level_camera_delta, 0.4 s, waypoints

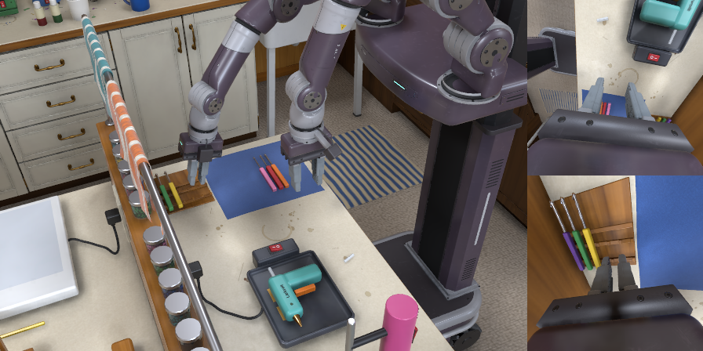R -207 921 1095, -21 97 -8, 90 22 37, 15. L 56 812 945, 1 100 0, -93 1 -38, 40. Base. Camera 1780, -3 64 77, 100 4 0

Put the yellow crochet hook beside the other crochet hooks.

R457512488497500507499 L500500500500500500500 B500500500
